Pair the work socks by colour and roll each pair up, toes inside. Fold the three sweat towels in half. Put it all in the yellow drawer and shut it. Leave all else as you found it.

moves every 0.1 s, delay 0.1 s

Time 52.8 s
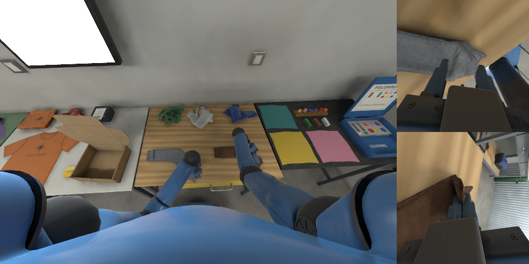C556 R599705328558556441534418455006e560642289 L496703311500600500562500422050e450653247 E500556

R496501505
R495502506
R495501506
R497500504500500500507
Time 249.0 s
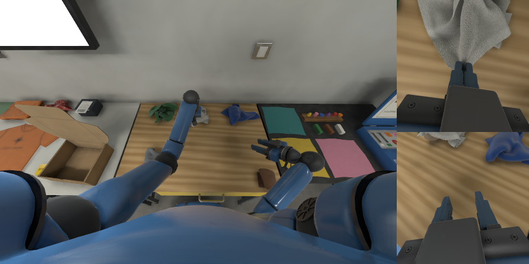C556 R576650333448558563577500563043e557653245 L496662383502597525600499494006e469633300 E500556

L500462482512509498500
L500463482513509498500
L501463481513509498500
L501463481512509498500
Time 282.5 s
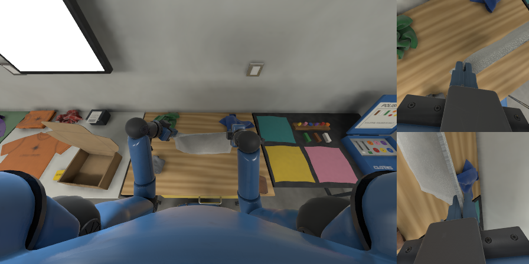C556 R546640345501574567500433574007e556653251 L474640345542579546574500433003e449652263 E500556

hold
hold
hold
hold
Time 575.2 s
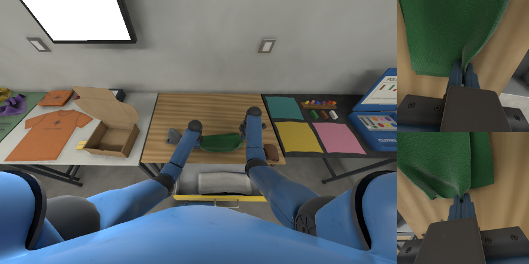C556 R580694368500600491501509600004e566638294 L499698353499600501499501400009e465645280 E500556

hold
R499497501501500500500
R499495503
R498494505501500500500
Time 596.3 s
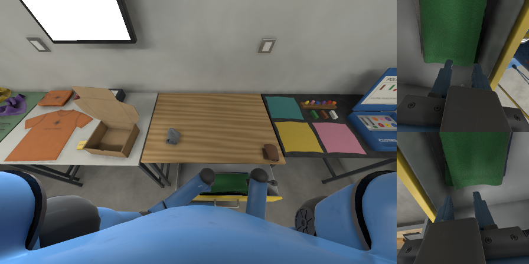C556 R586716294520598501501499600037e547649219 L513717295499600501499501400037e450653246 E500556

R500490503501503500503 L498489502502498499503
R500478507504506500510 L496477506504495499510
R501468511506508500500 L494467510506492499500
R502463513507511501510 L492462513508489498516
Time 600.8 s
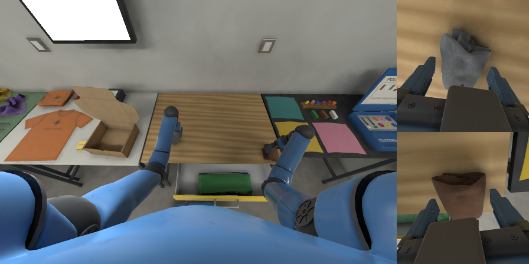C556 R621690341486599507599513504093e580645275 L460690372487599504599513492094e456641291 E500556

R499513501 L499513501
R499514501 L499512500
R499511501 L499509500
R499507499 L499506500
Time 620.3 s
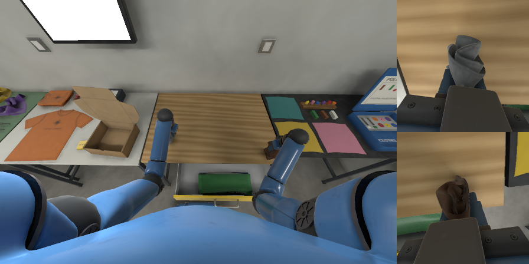C556 R614680340504597523600495504024e570650265 L460680367495598519595511471023e453646281 E500556

R491492490505501493497 L510491480505516502500
R491495490503500494500 L509495480503516502500
R491498490502500495500 L510497481502515503500
R491500489501500496500 L511499482502515504500
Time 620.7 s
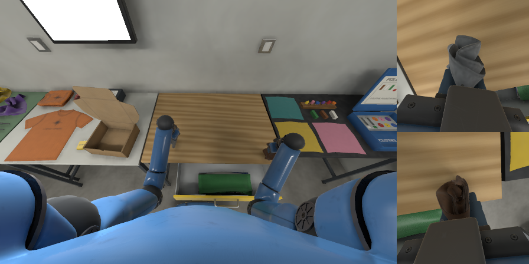C556 R610677335514595529599485503023e564652257 L464676358497596527585517450023e453650271 E500556

R491500488501500496500 L511499482502516505497
R491500488501500495500 L511499481502516505500
R491499487501500495500 L512499480502516504500
R491499486501500495500 L512499480501516504500
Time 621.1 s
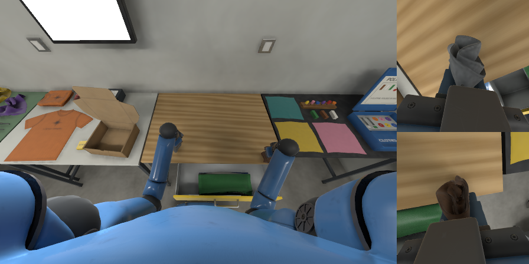C556 R606676329521593531597477502023e558653247 L470675349497595532567525430023e453652260 E500556

R491499486501500495500 L513499480501515504500
R491500486501500495500 L513499480502515504497
R492500486500500495500 L513500479502516504500
R491499485500501496500 L513500477502516504500
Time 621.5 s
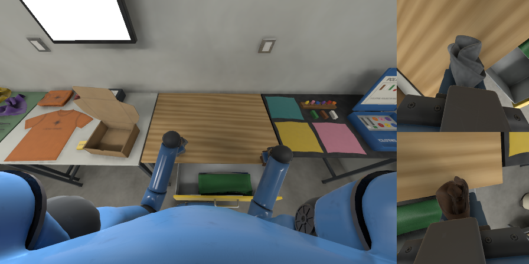C556 R602676324528591532595470502023e554653240 L475675341499594534550530419023e452653253 E500556

R490500484500501496500 L512501475502515505500
R490503481499501496500 L513503472501514507500
R490506479498501496500 L514505469501514507500
R490509479498501496497 L514507468502515507500
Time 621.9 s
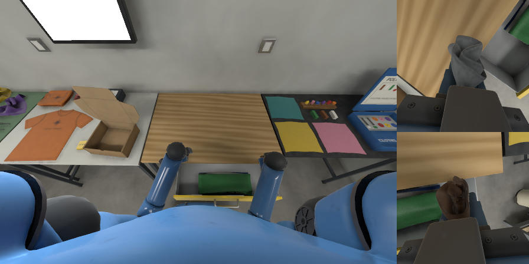C556 R598677316534589530594465501023e551652230 L481676329498593537527536411023e448653244 E500556

R490511480498501497500 L513509470502515507500
R492514482498502497500 L510512475501513507500
R494517486498502497500 L507515482500511507497
R496524490496502498500 L504522488497507505500
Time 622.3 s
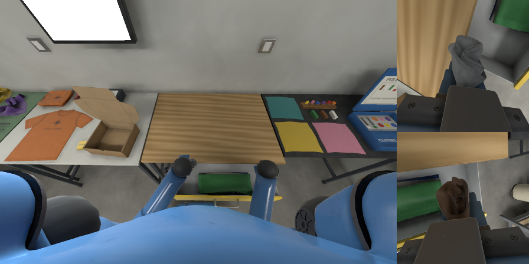C556 R594684307539588526591459500023e548649217 L486682316496592540501540408022e440652235 E500556

R497530492494503499500 L502529492494502502500
R498535494493503500500 L501535494493500501500
R499536495493503500500 L500537496494499502500
R499534497494503501500 L500536499
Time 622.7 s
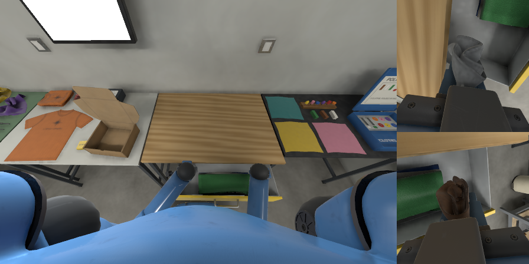C556 R593697304541590517591459500023e550649217 L487694313493594532499532405022e439652234 E500556

R499531499495502502500 L500534502500500501500
R500529500496501502500 L499533504502500501500
R500527500497501502500 L500532507
R500521500497502501500 L500525507501500500500
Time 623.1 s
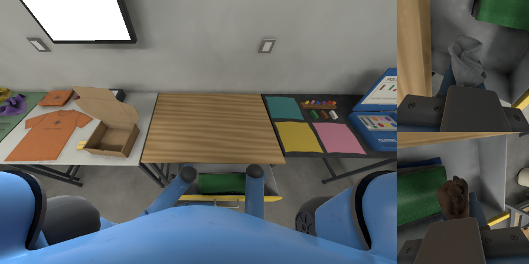C556 R593711304539592509592461500023e551650221 L487710315491594533499533405022e439652235 E500556

R500513501498501501500 L500516505501500500500
R500506501 L500508502
hold
hold
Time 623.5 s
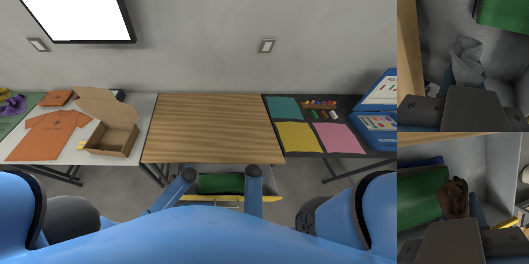C556 R593716304538592506593462500023e551651224 L487716316491594533499534406022e441652236 E500556

R500499500
hold
hold
hold
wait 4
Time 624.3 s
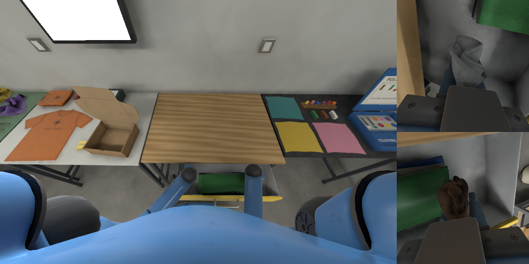C556 R593716304538592506593462500023e551651224 L487716316491594533499534406022e441652236 E500556

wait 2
R501504500499501501500 L500504501
R502508500499501503500 L499508501501500500500
R504512501499500505500 L499512500
R506514501499500506500 L500514499
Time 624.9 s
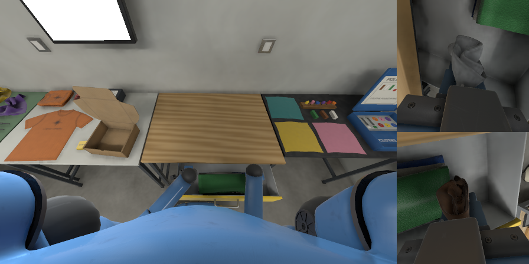C556 R594720304533594505594467500023e551651226 L486720317491594534499534406022e441652236 E500556

R509514500499501504500 L500514496497501500500
R512513500 L500513493493501499500
R513512500499500500500 L500512490491500499500
R513512499498500499500 L500512487490500499500
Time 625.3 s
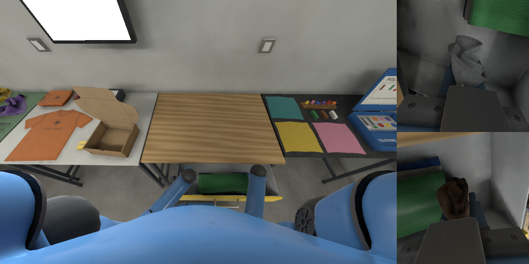C556 R598725304530595503595470499023e551652230 L486725314492596528499528404022e442653237 E500556

R514511500 L500512485489500499500
R514511500499501498500 L499513484488500499500
R513512499499501497500 L500513484487500499500
R512511500499500497500 L500513485487501499497
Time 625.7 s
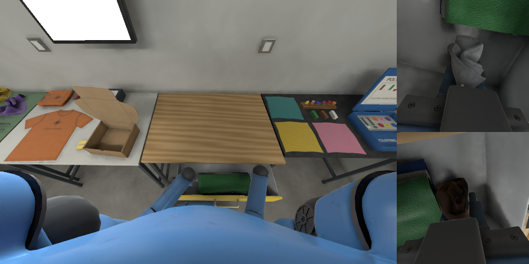C556 R604730304532595501595468499023e551653234 L486731308493599511499511401022e444653239 E500556

R511510500499500498500 L500512487487500499500
R510509500499501498500 L500511489487500499500
R508506500499501497500 L500508491490500499500
R505504500 L500505494493500499500
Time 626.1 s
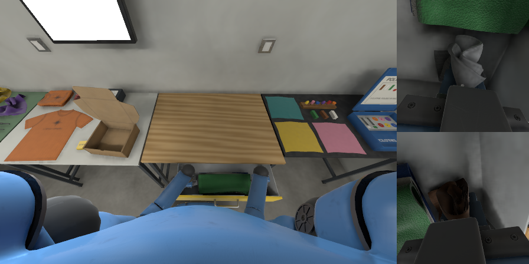C556 R609735304535594499594465499023e553653238 L486736302495600492499492400022e447653243 E500556

hold
hold
hold
hold
R500500500
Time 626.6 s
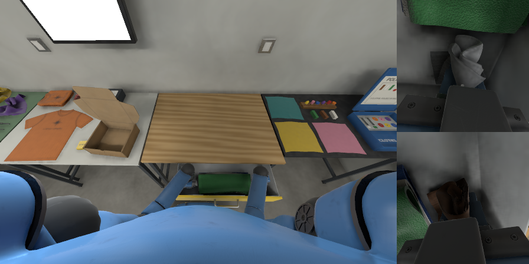C556 R609736304536593499593464499023e553653239 L486737301496599488499488401022e448653245 E500556

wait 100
R500499500500500500513 L500500500500500500514
R499499500500500500528 L500499501500500500529
R497498500 L499499503
R495497500501499500540 L500498505500500500538
R494496500501499500539 L500498506
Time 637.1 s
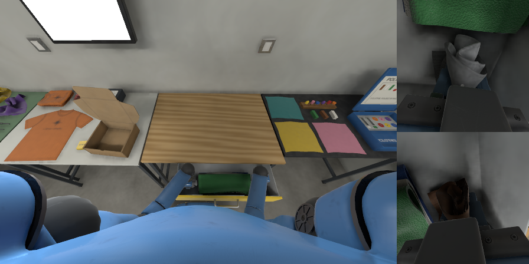C556 R609735304536593499593464499026e553653238 L486737302496599488499488401040e448653245 E500556

R493496499501500501535 L500499506502500500520
R494495500502500502500 L500498506
R494494500502499503509 L500495505502500500503
R494491500501499503500 L500491505503500500500
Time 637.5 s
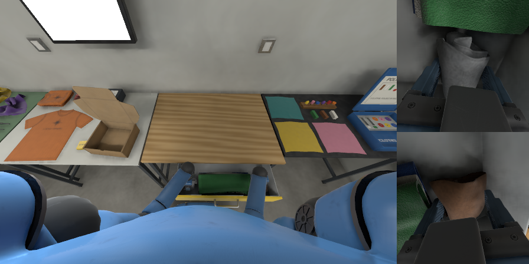C556 R606734304534594501594466499075e552653236 L486736304496599489499489401075e449653246 E500556

R494488500501500502500 L500487503503500500500
R494483500501500502500 L500483503503500500500
R493479500501500502500 L500479503504500500500
R491476500501500502500 L500475501505500500500
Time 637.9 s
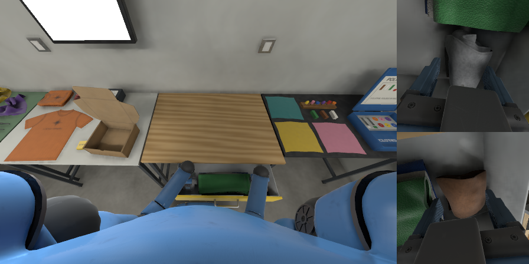C556 R603728304531595503595469500078e551652233 L486731306496600494499494400078e448653244 E500556

R491473500501499502500 L500473500506500500500
R491472500501499502500 L500473497507500500500
R491474500501500501500 L500474497506500500500
R495484500 L500485497503500500500
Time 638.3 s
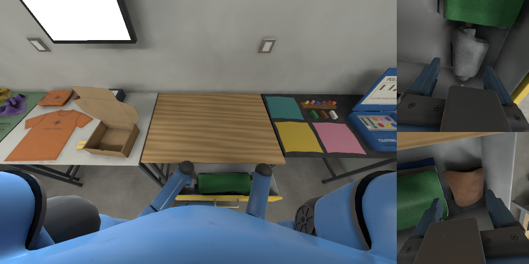C556 R599716304528596505596472500078e549652229 L486719306496600504499504400078e444653238 E500556

L501495499501500500500
L500500500
L500500501
hold
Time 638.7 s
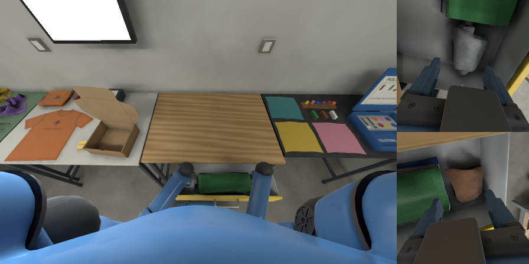C556 R598712304528596506596472500078e549651228 L486715306496600506499506400078e443653237 E500556

hold
hold
hold
hold
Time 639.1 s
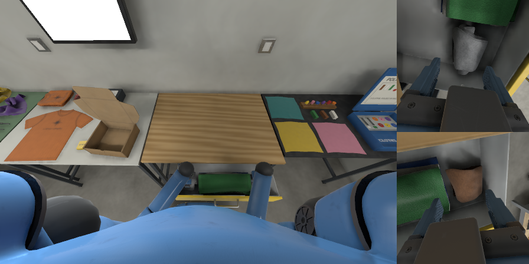C556 R598712304528596506596472500078e549651228 L486715306496600506499506400078e443653237 E500556

hold
R496492500500496501500 L499492500502500500500
R492482498501492501494 L497483500504500499503
R486475496502488502500 L495475499507500498500
R481472495502485502490 L493469500508501498505
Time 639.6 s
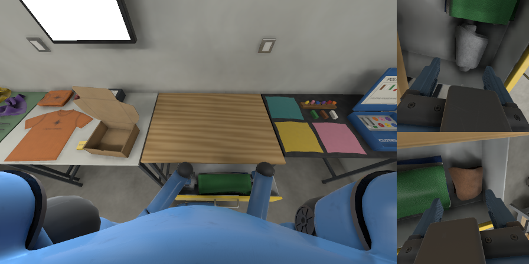C556 R595707304526596509596473507078e548651226 L485710306497599511499511401079e441652235 E500556

R480476493500483502500 L492470501508501498500
R479482492499483501496 L490474502508500499500
R477488491498483500500 L489477502507500500500
R476491489497482500496 L488479503506500500503
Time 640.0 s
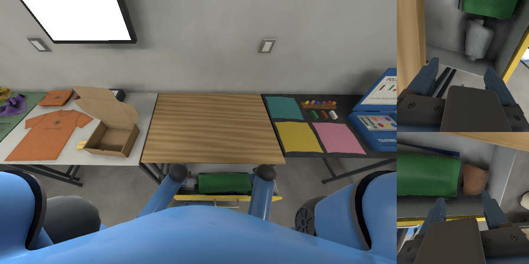C556 R586697301521597515591475532064e547649219 L482697306499597523499523403083e437651229 E500556

R475493487497482500500 L487481503506500500500
R475494485496483499496 L487482503506500500500
R475495485496483499500 L485484503506500500500
R476497485497483499496 L485485504506500500503
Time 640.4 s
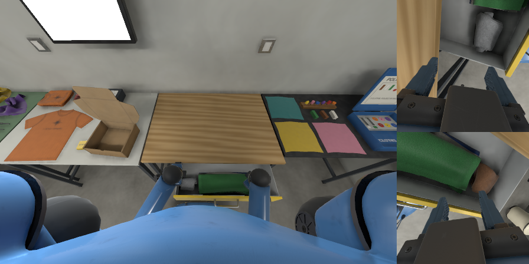C556 R574694294518597515577477560056e551645207 L475688308500594533499533406086e434649222 E500556

R477499485497483499500 L485485504506500500500
R478501484497482500497 L486486504505500500500
R478502484498482500500 L486488505505500501500
R479503483498482500496 L485489505505500501503
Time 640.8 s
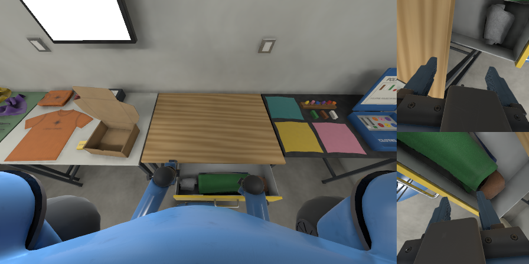C556 R565694288515598515560478577049e557642200 L469682310500592540499540408089e434648217 E500556

R480505482498483500500 L484489505504500500500
R480506482498483500496 L484489506504500500500
R481507482498482500500 L484490506505499500500
R483508482498482500497 L483490507505499500500
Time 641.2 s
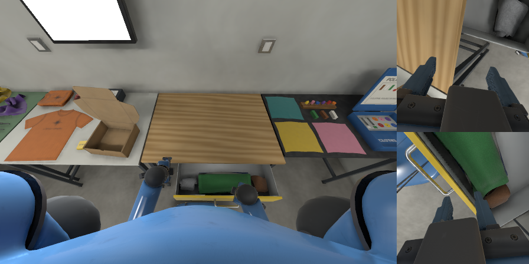C556 R556696280512598516537480591041e570637194 L462678312500589546499546411092e437646213 E500556

R485511481499484500500 L480489508505500500500
R486515481500485502500 L478489508504500500500
R487521480501486503500 L476490509504500500500
R488526480501487503496 L475490511504500500500
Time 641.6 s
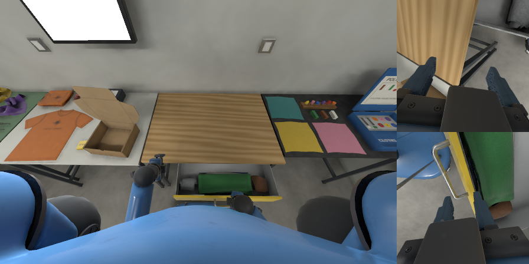C556 R549704271506598518511481598038e594631198 L451672316500585552499552415092e447646209 E500556

R491523484501490503500 L479492509503500501500
R494517489500493502500 L485494507503500501500
R497509494 L492497503
R499502498500499501500
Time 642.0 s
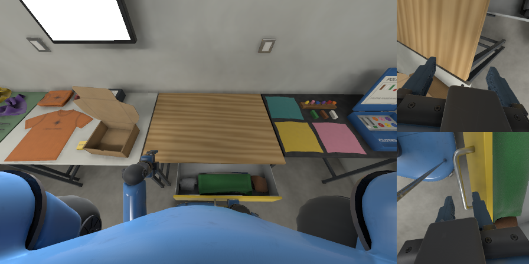C556 R546712265501598519501481598034e605630207 L444670319500583556499556417092e452646210 E500556

hold
hold
hold
R500500500
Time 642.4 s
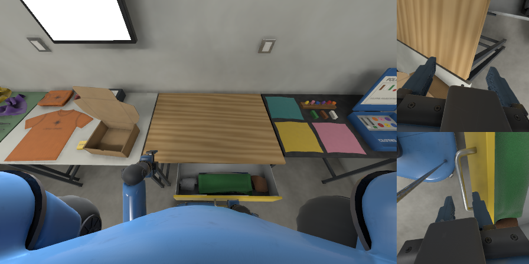C556 R546712265500598520501480598034e605629207 L445670319500583556499556417092e453646211 E500556

L501500501
L501501501
hold
hold
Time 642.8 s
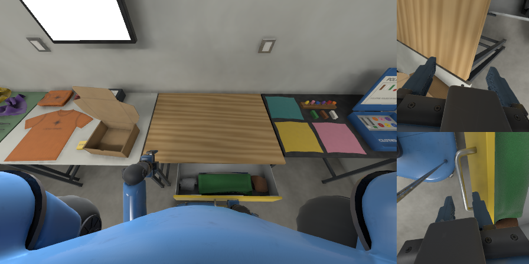C556 R546712265500598519501481598034e605629206 L445670319500583556499556417092e452646211 E500556

hold
R500504501
R500509502
R500514503
R500517504
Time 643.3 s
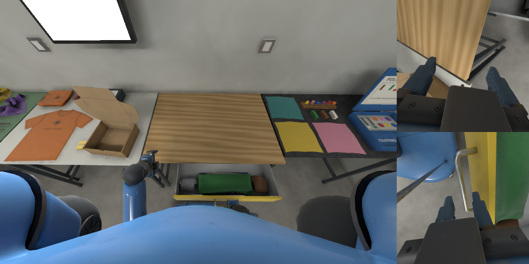C556 R546714266500598519500481598034e604630206 L445670319500583556499556417092e452646211 E500556

R500519504
R500519503
R500519503
R500518504
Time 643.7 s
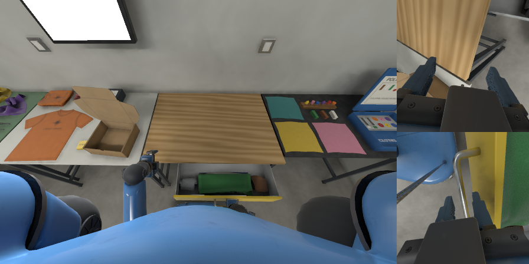C556 R546722267500598519501481598034e598633204 L445670319500583556499556417092e452646211 E500556

R500515503
R500510502
hold
hold
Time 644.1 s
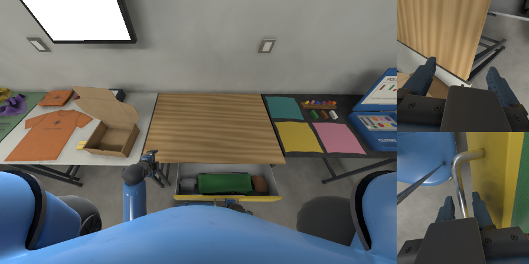C556 R546729268500598519501481598034e594635204 L445670319500583556499556417092e452646211 E500556

R500500500500500500494
hold
hold
hold
R500500500
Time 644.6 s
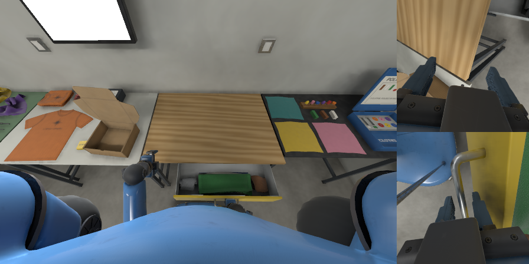C556 R546729269500598519501481598032e593635204 L445670319500583556499556417092e452646211 E500556

hold
R500500500500500500489
hold
R500500500500500500491
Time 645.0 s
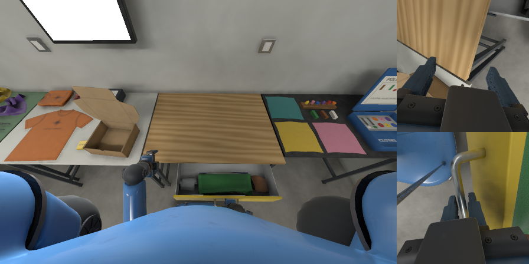C556 R546729269500598519501481598017e593635204 L445670319500583556499556417092e452646211 E500556

hold
R500501500
hold
hold
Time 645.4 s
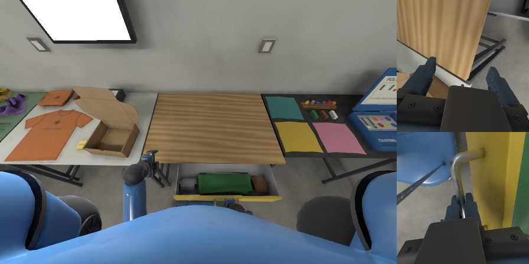C556 R546729269500598520501480598012e593635204 L445670319500583556499556417092e452646211 E500556

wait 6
R500501504501500500500
R500501509502500500500
R500501515503500500500
R500501520504500499500
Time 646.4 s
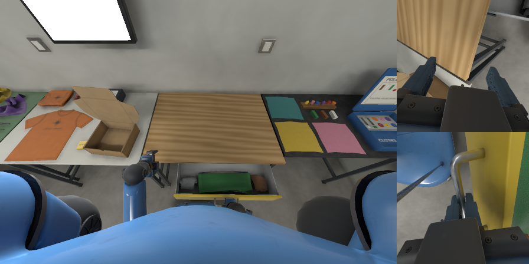C556 R546729271500598521501479598012e591635204 L445670319500583556499556417092e452646211 E500556

R500501522505500499500
R500501522505500500500
R500501522504500500500
R500501521504500500500
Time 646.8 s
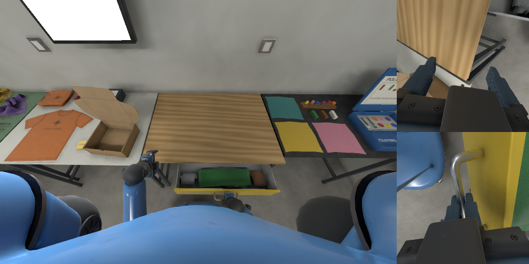C556 R546729280501596527501473596012e584638202 L445670319500583556499556417092e452646211 E500556

R500501521505500500500
R500501521505500500500
R500501521504500500500
R500501522504500500500
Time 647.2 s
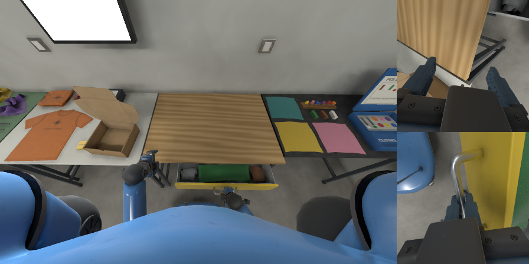C556 R546729288501594533501467594012e577640203 L445670319500583556499556417092e452646211 E500556

R500501522504500500500
R500501521505500500500
R500501521505500500500
R500501521504500500500
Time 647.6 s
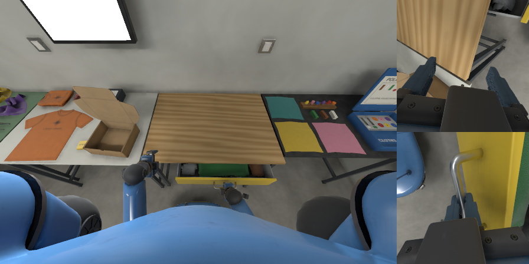C556 R546729297501592539501461592012e572643205 L445670319500583556499556417092e452646211 E500556

R500501521504500500500
R500501521504500500500
R500501521504500500500
R499501521505500499500
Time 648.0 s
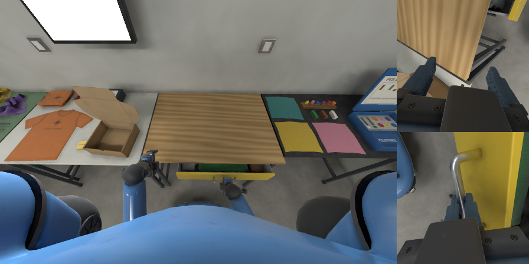C556 R547729305500590544501456590012e568645209 L445670319500583556499556417092e452646211 E500556

R499501521505500499500
R499501520504500500500
R499501517503499500500
R499501512502499500500
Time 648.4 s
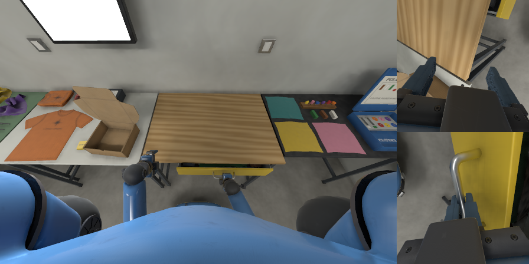C556 R546729313501587549501451587012e566647213 L445670319500583556499556417092e452646211 E500556

R499501507
hold
hold
hold
